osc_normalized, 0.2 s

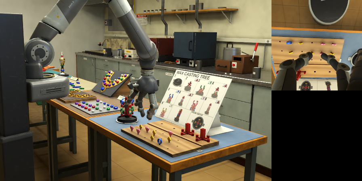R 431 -273 105, 1 3 -100, 21 98 3, 27, tips 0 -26 176, 30 124 157, 0 24 178, -30 125 157. Base. Camera -616 -1223 480, 71 68 -19, 70 -72 1

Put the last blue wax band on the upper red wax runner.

[-0.102, -0.261, -0.065, -0.004, 0.004, 0.005, 0.64, 0.000, 0.000, 0.000, 0.000, 0.000, 0.000, 0.000, 0.000, 0.000, 0.000, 0.000, 0.000, 0.000, 0.000, 0.000]
